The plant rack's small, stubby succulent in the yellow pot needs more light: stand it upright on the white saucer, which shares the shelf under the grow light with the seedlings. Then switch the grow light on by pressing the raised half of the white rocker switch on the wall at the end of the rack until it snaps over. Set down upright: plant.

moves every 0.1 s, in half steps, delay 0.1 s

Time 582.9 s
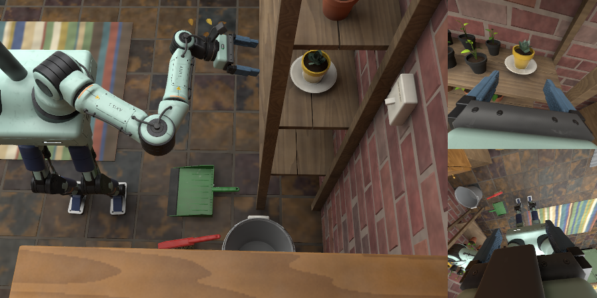C566 R337740328500599514400500502094e305703384 L517801458594534502502500400094e449779383

L498452415497506492500
L498440395497508489500
L498436387497508489500
L498432381499508487500
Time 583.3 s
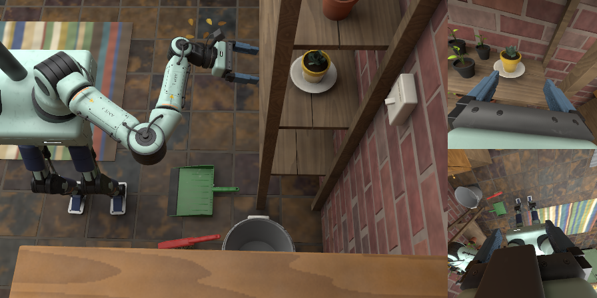C566 R337740328500599514400500502094e306703384 L517794445595530498498499400094e443774373

L496432380499508487500
L496432380499508487500e411474430
L498432378499508487500e410476437
L498430378499508487500e408478444
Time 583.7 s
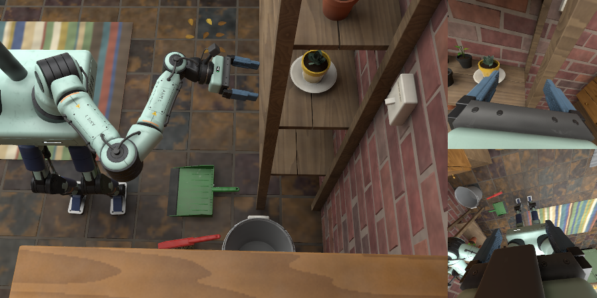C566 R337740328500599514400500502094e306703384 L516782424597523493493499400094e428768360

L498430378499510487500e410478451
L498430378499510487500e413480460
L502432380499510487500e420484467
L516430383497510486500e435486477
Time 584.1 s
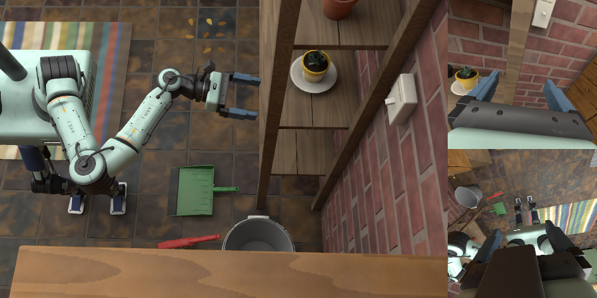C566 R337740328500599514400500502094e306703384 L515768400598514487487499401094e408763349

L533428386496510484500e459490487
L557432398496510484500
L580436413497510483500
L599444435497512483500
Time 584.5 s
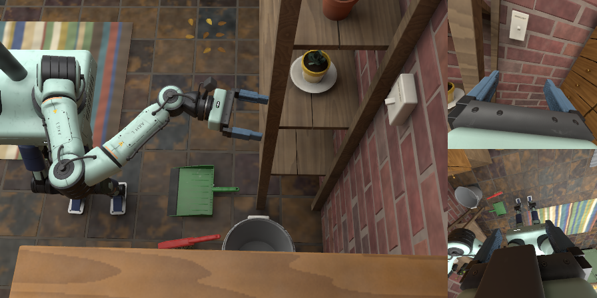C566 R337740328500599514400500502094e306703384 L522756381598505481481498402094e405761348

L615452454497512483500
L625462472497510486500
L630468487497508486500
L624474495499508487500
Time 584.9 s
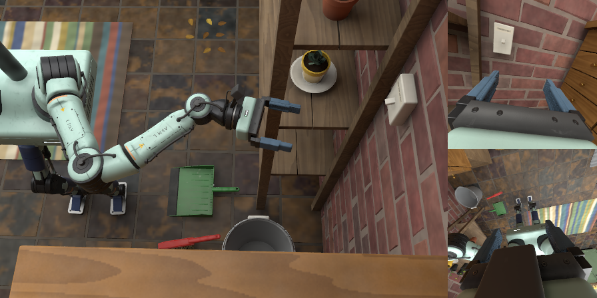C566 R337740328500599514400500502094e305703384 L539748372597497475475499403094e417762353

L616478501499508487500
L592482502
L568488503499504493500
L540492503
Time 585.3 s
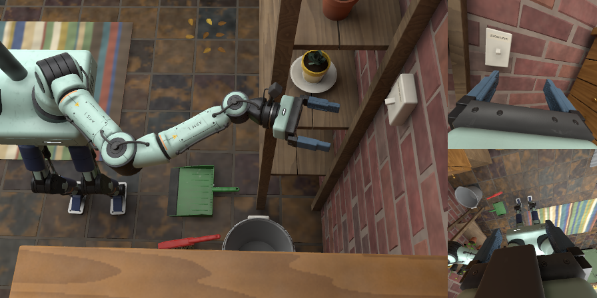C566 R337740328500599514400500502094e306703384 L561744371595490471471500404094e436764367

L518498504500502497500
hold
L500500503
hold
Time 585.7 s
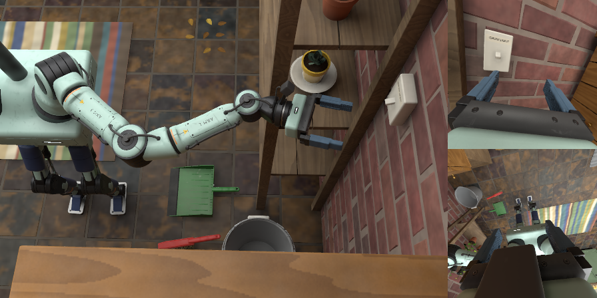C566 R337740328500599514400500502094e306703384 L565743371595488470470500405094e438764369

L501500501
L516498499
L535498499500502500500
L559496497
L575494499
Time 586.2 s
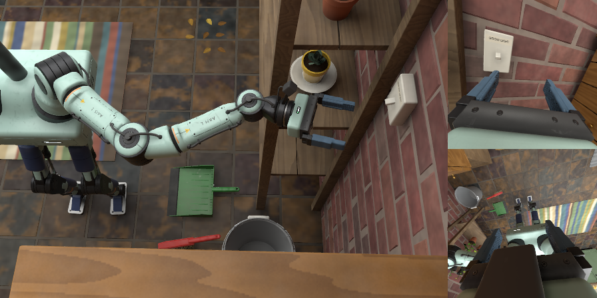C566 R337740328500599514400500502094e306703384 L567742371595488470469500405094e440764371

L572492499500502500500
L559494497
L545494497
L535494499
